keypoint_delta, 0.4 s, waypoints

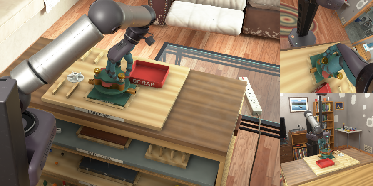R -34 973 1418, 9 99 4, -91 10 -41, 30, tips 15 25 124, 24 70 126, 6 70 126, -10 40 66, -21 39 60. Camera 1107, 2 60 80, 100 -3 0

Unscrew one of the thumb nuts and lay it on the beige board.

R502499513492500422500500533t500500501i500500500m500499500r500500500l500500500
